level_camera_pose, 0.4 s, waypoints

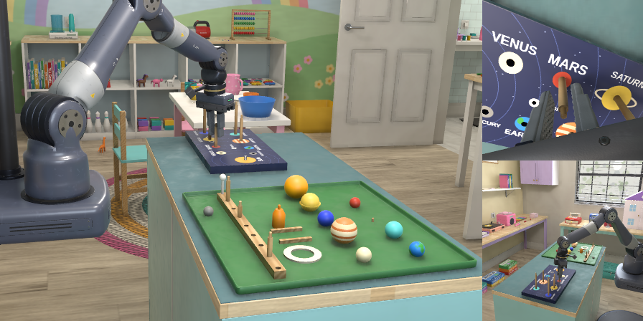R -61 452 1801, 6 100 7, -80 0 60, 23. Base. Camera 523, 1 29 96, 100 -3 0
R485613700506600507420500560023 B500500500

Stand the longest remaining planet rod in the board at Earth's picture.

R485609700506600508420500560023 B500499500
